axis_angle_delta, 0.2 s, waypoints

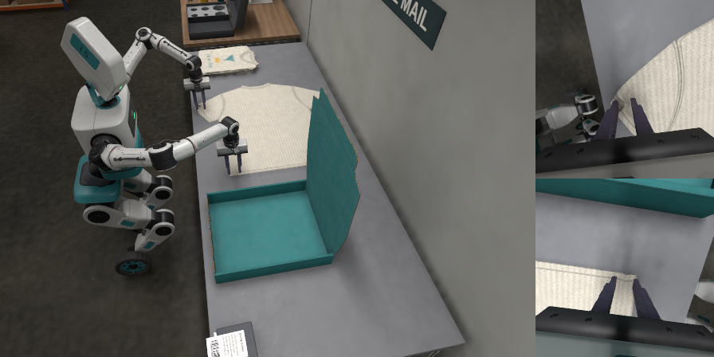R 551 -242 14, 1 0 -100, -100 2 -1, 37. L 444 261 15, 0 0 -100, 100 -3 0, 29. Base. Camera 459 -1339 1181, 15 65 -75, 98 -21 1

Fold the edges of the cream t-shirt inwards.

right position: 0.0 0.0 -0.3; rotation: -0.01 0.75 0.66 0.8; gripper: 2.9
left position: 0.0 0.1 -0.2; rotation: -0.22 -0.96 -0.15 0.2
base: 0.0 0.0 0.0
